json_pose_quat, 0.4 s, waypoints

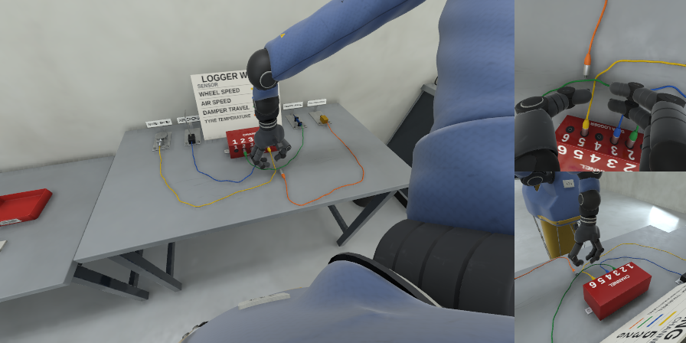R 590 -286 914, -1 -13 -99, 1 99 -13, 25, tips 0 -25 158, 15 23 160, -15 23 160. Camera 128 -36 1435, 62 -25 -74, -38 -93 0
{"arm": {"position": [0.590, -0.286, 0.914], "rotation": [0.006, -0.007, -0.998, 0.063], "gripper": 0.025, "thumb": [0.000, -0.025, 0.158], "index": [0.015, 0.023, 0.160], "middle": [-0.015, 0.023, 0.160]}}

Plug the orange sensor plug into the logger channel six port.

{"arm": {"position": [0.553, -0.318, 0.898], "rotation": [0.002, 0.006, -1.000, 0.000], "middle": [-0.015, 0.024, 0.160]}}
